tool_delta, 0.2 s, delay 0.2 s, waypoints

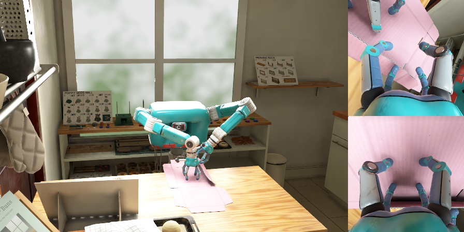R 118 876 1818, 0 100 0, 60 0 80, 72, tips 0 -43 123, 43 0 123, 0 43 123, -43 0 123. L 161 821 1948, -63 77 -10, -76 -64 -11, 63, tips 0 43 123, 43 0 123, 0 -34 121, -43 0 123. Base. Camera 891, 0 27 96, 100 -2 0

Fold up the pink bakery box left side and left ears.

R500502510500500500501t500499500i499500501m500500500r499500501 L484489444507506480506t500500499i501500500m500493502r499500500 B499500500
